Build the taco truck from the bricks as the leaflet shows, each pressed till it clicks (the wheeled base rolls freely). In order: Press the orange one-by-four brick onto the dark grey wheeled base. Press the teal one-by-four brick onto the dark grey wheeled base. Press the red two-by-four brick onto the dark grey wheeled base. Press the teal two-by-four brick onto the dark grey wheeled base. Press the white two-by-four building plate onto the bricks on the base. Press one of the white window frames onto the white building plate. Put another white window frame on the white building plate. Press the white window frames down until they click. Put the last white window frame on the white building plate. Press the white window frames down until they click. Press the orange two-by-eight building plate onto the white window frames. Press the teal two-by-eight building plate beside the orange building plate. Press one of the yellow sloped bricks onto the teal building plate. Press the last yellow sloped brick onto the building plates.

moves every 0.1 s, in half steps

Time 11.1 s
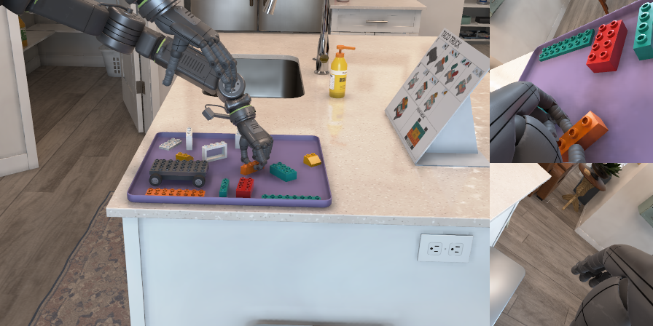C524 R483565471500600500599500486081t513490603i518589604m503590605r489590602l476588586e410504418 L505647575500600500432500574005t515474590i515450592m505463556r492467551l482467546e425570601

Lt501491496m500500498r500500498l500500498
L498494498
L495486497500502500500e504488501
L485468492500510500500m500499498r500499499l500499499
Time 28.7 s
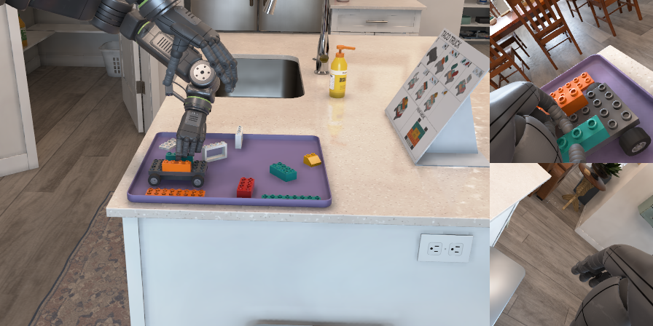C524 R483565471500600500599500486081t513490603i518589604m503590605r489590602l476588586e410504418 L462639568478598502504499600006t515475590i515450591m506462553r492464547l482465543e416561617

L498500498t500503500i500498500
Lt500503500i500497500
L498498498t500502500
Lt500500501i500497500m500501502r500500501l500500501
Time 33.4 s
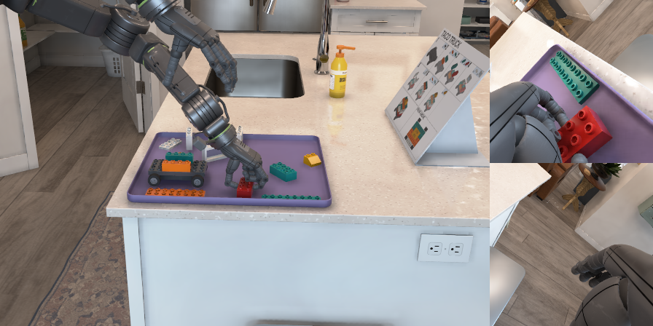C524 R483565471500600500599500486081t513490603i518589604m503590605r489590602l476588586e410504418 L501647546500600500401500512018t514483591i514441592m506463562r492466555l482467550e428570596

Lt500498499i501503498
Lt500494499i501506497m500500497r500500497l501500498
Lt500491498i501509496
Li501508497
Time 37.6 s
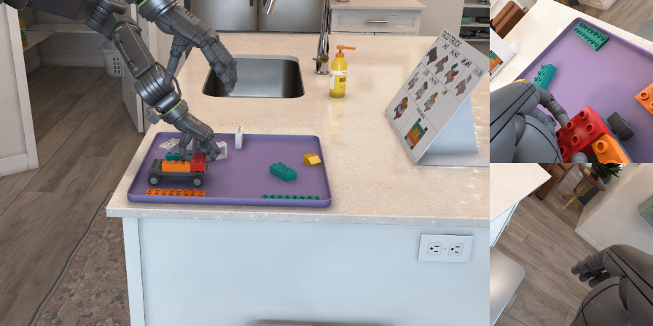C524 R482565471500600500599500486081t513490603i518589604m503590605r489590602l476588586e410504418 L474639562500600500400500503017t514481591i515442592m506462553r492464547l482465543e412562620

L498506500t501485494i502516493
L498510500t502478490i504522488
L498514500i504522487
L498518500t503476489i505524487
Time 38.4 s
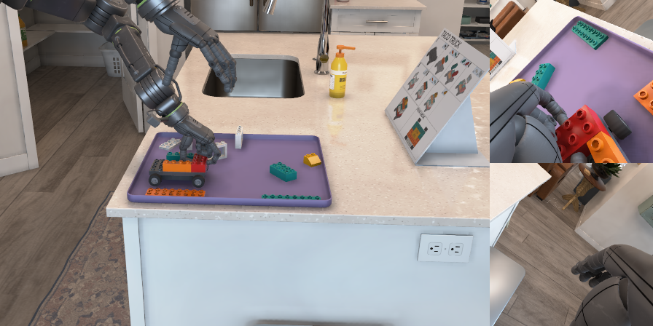C524 R482565471500600500599500486081t513490603i518589604m503590605r489590602l476588586e411504418 L475640562501600500400501503017t514481590i514442592m506462553r492464547l482465543e412563619

hold
hold
hold
hold
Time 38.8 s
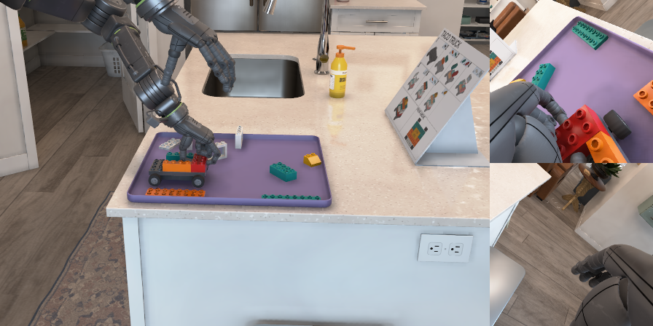C524 R482565471500600500599500486081t513490603i518589604m503590605r489590602l476588586e411504418 L475640562501600500400501503017t514481590i514442592m506462553r492464547l482465543e412563619

L496518501
L494512501t502482493i504519491
L494504501t500494498i501507498
L496498501t499501500i499500500
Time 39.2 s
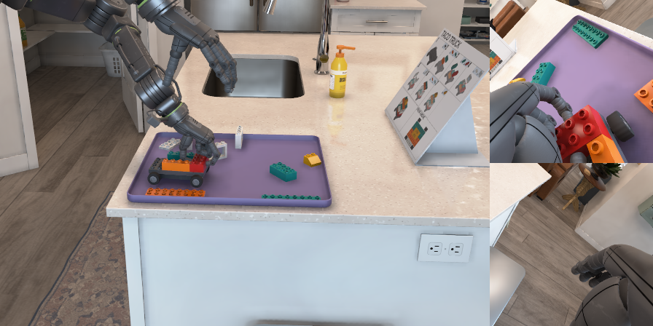C524 R483565471500600500599500486081t513490603i518589604m503590605r489590602l476588586e411504418 L474640562501600500400501503016t513481590i518442592m506462553r492464547l482465543e412563619

Lt500502500i495498500
L496498499t500503500i498498500
Lt500503500i499497500
L496496499t500504500i499497500
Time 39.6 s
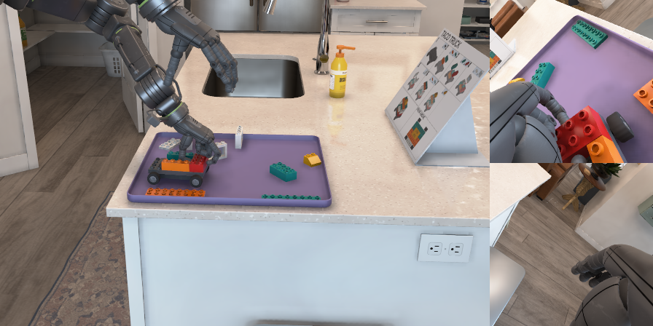C524 R483565471500600500599500485081t513490603i518589604m503590605r489590602l476588586e410504418 L474640562500600500400500503021t513484590i515439592m506462553r492464547l482465543e412563619

L496486499
L500474500502498500500t500499500i499498499m500500501r500500501l500500501e507484503
L514462502502490500500t500499500m500501505r500501504l500501503
L535454503500480500500t500501500i499497499m500500505r500501503l500501502
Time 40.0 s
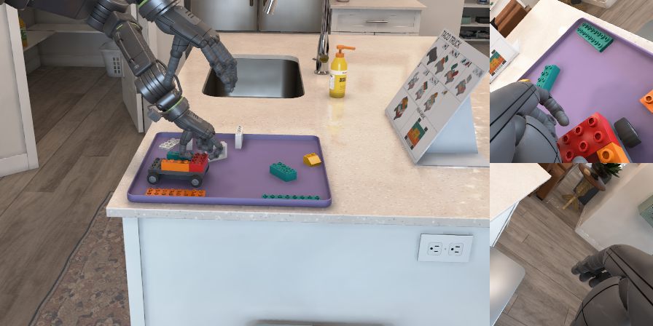C524 R483565471500600500599500486081t513490603i518589604m503590605r489590602l476588586e410504418 L475636563500600501400500500023t513485590i514437591m506463556r492465550l482466545e412561620

L568462506500470500500m500500505r500501506l501502504
L599476509500462500500i500498500m500500505r500501504l500500503
L620492514500458500500r500501504
L628506515500456500500r500500502l500500501
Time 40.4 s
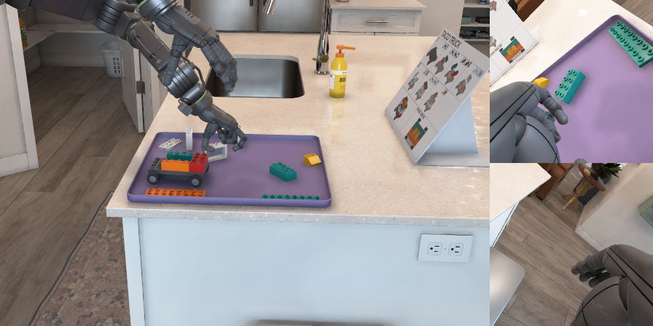C524 R483565471500600500599500486081t513490603i518589604m503590605r489590602l476588586e410504418 L491633564500600500402500480026t513487590i513434591m506463561r492466554l482466548e419562614

L632514514500456498500m500500501l500500501e569522407
L630520515500458498500l501501502e571522392
L623522513502460498500l500500501
L611522511502460498500
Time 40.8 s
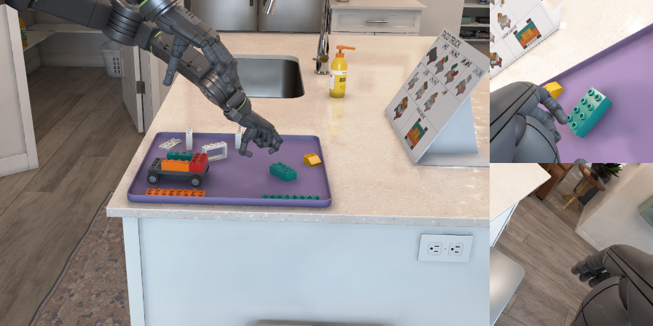C524 R483565471500600500599500486081t513490603i518589604m503590605r489590602l476588586e410504418 L511636567499600500409499459026t513487590i513434591m506463562r492466555l482467550e429565599

L591520510502464498500l500500501
L566516508501468496500
L539508504501478496500
L517504504502486498500
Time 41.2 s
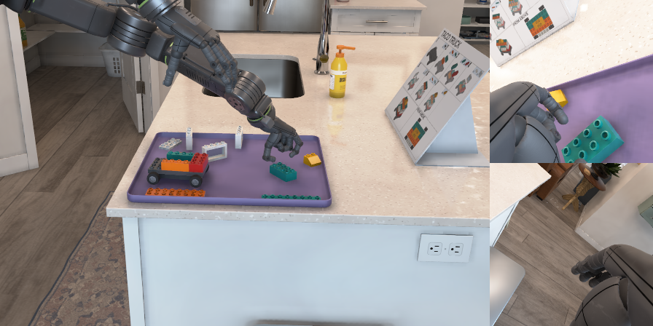C524 R483565471500600500599500486081t513490603i518589604m503590605r489590602l476588586e410504418 L522639568500600500417500445026t513487590i513434591m506463562r492466555l482467550e435568582

hold
hold
hold
hold
L496514501
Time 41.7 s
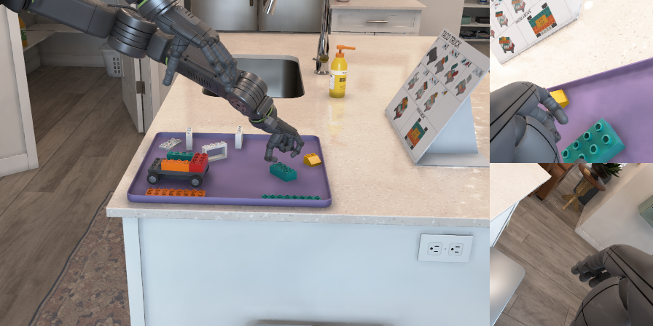C524 R483565471500600500599500486081t513490603i518589604m503590605r489590602l476588586e410504418 L523639568500600500418500443026t513487590i513434591m506463562r492466555l482467550e436568580

L494530501
L494540501
L496538501
L496530501
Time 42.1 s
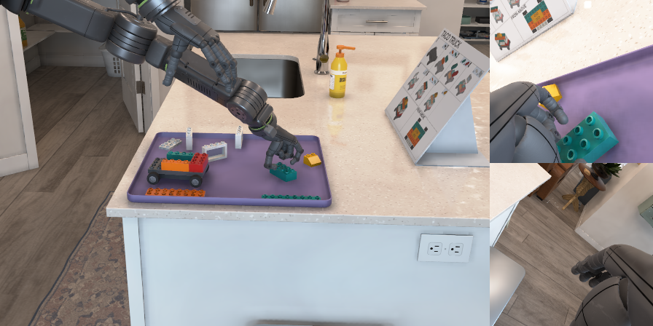C524 R483565471500600500599500486081t513490603i518589604m503590605r489590602l476588586e410504418 L523645568500600500418500443026t513487590i513434591m506463562r492466555l482467550e436570575

L496522499
hold
hold
hold
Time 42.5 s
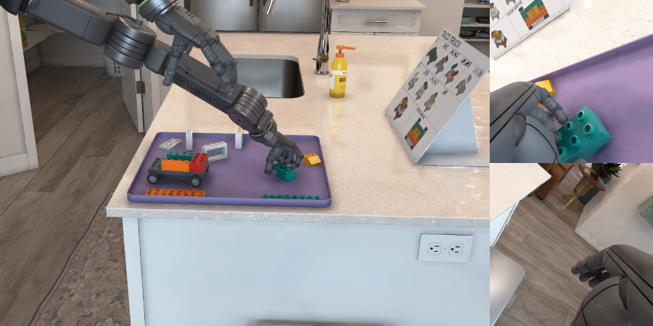C524 R483565471500600500599500486081t513490603i518589604m503590605r489590602l476588586e410504418 L523648568500600501418500443026t513487590i513434591m506463562r492466555l482467550e436572571

Lt500498500i500503500
Lt500496500i500505500
hold
Li501505500
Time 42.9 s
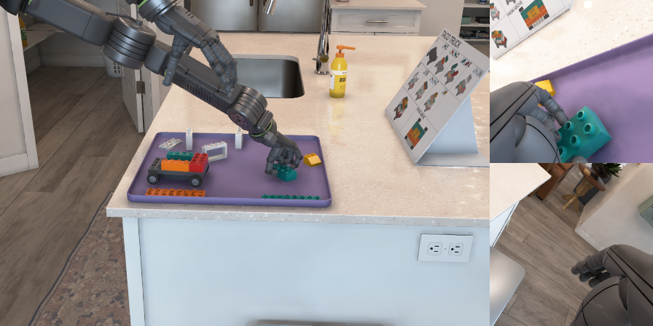C524 R483565471500600500599500486081t513490603i518589604m503590605r489590602l476588586e410504418 L523648568500600501418500443021t513484590i514438591m506463561r492466555l482467550e436572571

Lt501498500i501505500
hold
Lt501498500i500499500
Lt500499500i500502500l500500499
Lt500496499i501506498m500500499r500500498l501500498
Lt500492498i501510497m500500497
Li501509496r500500497l501500498
Lt501490497i502510496m500500497l500500498
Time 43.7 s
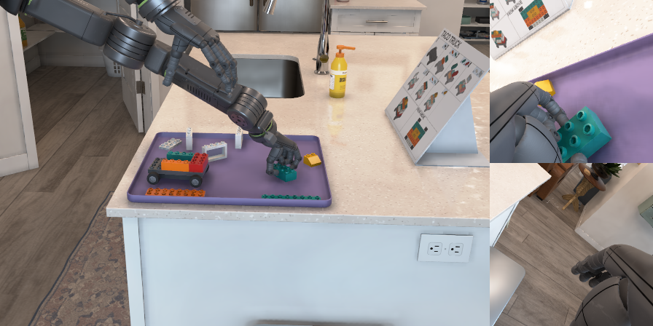C524 R483565471500600500599500486081t513490603i518589604m503590605r489590602l476588586e410504418 L523648568500600501418500443017t514482590i514442591m506463559r492466553l483467548e436572571

Lm500500497r500500498
Lr500500498l500500498
Lm500500497r500500498
hold
Lt500491497m500500498r500500498l500499498
hold
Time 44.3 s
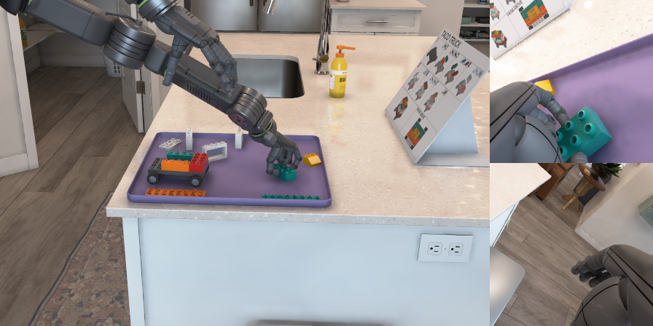C524 R483565471500600500599500486081t513490603i518589604m503590605r489590602l476588586e410504418 L523648568500600501418500443016t514481591i515442592m506463554r492466550l482466545e436572571

L494494501m500499498r500499498
L492486499
L478474499500508500500l500499499
L457458498500516498500
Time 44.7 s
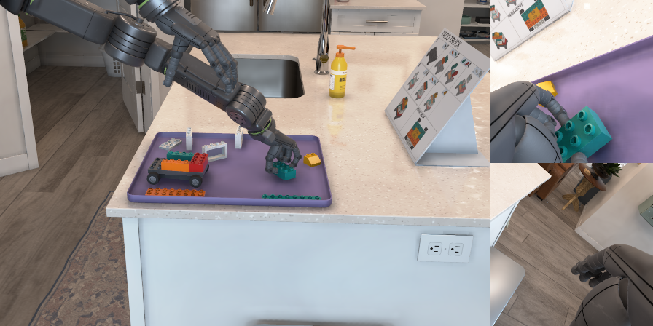C524 R483565471500600500599500486081t513490603i518589604m503590605r489590602l476588586e410504418 L522646568500600501417501445017t514481591i515442592m506462553r492465548l482465544e436571575

L427442497500524500500r499499499l500499499e469468640
L402426497498526500500e458458648
L386420493498528500500e450452639
L379418492498528502500
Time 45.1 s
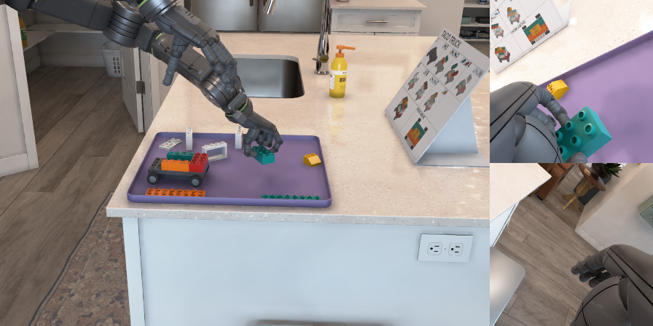C524 R483565471500600500599500486081t513490603i518589604m503590605r489590602l476588586e410504418 L510636568501600500411501455017t514481591i515442592m506462553r491465547l482465543e430566598

L375420491500526502500
L375422491500526502500
L373428491500526502500
L371432491498526502500
